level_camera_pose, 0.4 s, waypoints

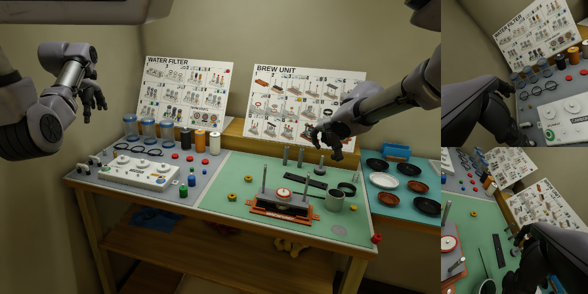R 309 392 705, 15 99 6, -23 -2 97, 32, tips 15 14 110, 24 79 111, 5 43 74, -11 40 66, -27 38 59. L -407 333 863, 0 100 0, -3 0 -100, 96, tips 15 12 123, 26 -105 124, 5 -106 125, -16 -106 122, -40 -102 103. Base. Camera 569, 0 47 88, 100 -1 0
R577598426515599506477498597032t500500500i500500500m500500500r500500500l500500500 L398583466500600500497500400096t500500500i500500500m500500500r500500500l500500500 B500500500

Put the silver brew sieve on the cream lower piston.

R587610418515599509461498592032i500499499r500500499
